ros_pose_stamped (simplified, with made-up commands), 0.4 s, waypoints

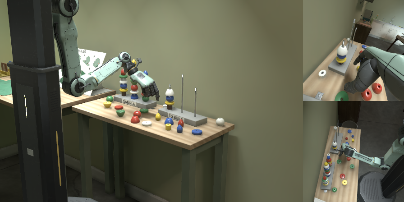R 510 -197 112, 34 -7 -94, -17 -99 1, 50, tips 19 8 149, 20 103 150, 8 53 90, -13 48 80. Camera -1238 -1545 738, 76 59 -28, 61 -79 0
pose: {position: {x: 0.5105, y: -0.1967, z: 0.1117}, orientation: {x: 0.981, y: -0.084, z: 0.174, w: 0.019}}
gripper: {position: 0.0504}
thumb: {thumb_x: 0.0194, thumb_y: 0.0084, thumb_z: 0.1489}
index: {index_x: 0.0197, index_y: 0.1033, index_z: 0.1502}
middle: {middle_x: 0.0079, middle_y: 0.0525, middle_z: 0.0895}
ring: {ring_x: -0.0133, ring_y: 0.0485, ring_z: 0.0796}

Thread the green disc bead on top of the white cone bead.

pose: {position: {x: 0.5023, y: -0.1230, z: 0.0629}, orientation: {x: 0.953, y: -0.206, z: 0.219, w: 0.047}}
thumb: {thumb_x: 0.0194, thumb_y: 0.0090, thumb_z: 0.1489}
middle: {middle_x: 0.0079, middle_y: 0.0525, middle_z: 0.0896}
ring: {ring_x: -0.0134, ring_y: 0.0486, ring_z: 0.0789}
